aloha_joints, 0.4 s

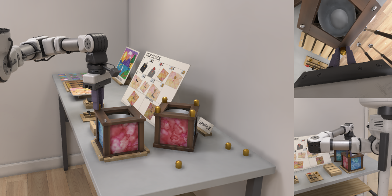R joints -47 90 80 136 82 97 -23, 549 -119 152, 0 0 -100, -92 -40 0, 20. Torso joints 619. Base. Camera -59 -1013 504, 66 69 -29, 73 -69 1
[-0.813, 1.568, 1.389, 2.369, 1.440, 1.696, -0.400, 0.18, 0.619, 0.000, 0.000, 0.000]

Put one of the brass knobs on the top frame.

[-0.816, 1.564, 1.405, 2.367, 1.448, 1.695, 0.528, 0.00, 0.621, 0.000, 0.000, 0.000]
